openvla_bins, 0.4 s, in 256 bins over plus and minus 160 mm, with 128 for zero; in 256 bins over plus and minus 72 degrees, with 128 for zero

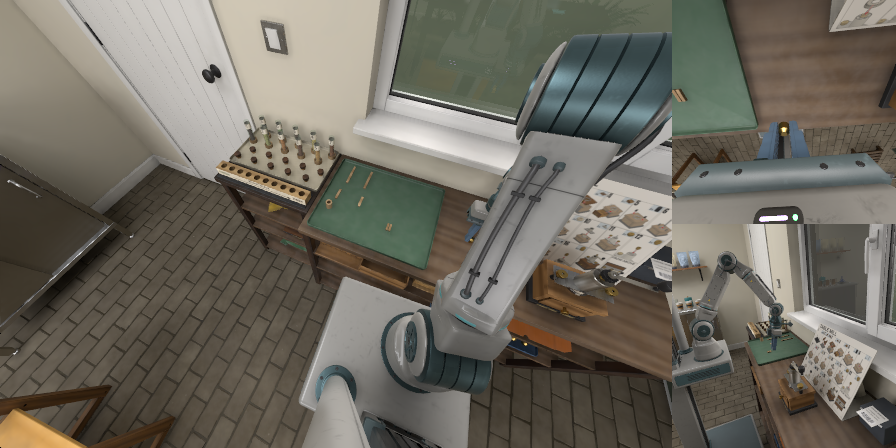R 416 44 682, -9 66 75, 91 35 -20, 15. Base. Camera 754, 0 -50 -87

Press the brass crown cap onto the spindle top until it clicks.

206 139 87 128 128 128 0 128 128 128
